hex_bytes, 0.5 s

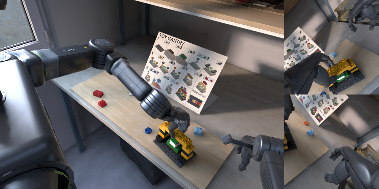R 346 616 398, 0 100 0, 38 0 92, 54, tips 14 12 124, 23 80 125, 6 81 125, -10 40 66, -21 39 59. L 136 596 502, 2 100 0, -80 2 -60, 26, tips 15 -25 124, 23 -66 125, 6 -65 125, -10 -43 56, -22 -42 51. Base. Camera 705, 0 63 78, 100 0 0

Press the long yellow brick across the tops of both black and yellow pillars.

7FC8008078008008007108008008008008008008008008008008008008008008007FC7FD80C800800800DF27DA91E85981377382780877682D800800800800800800800800800
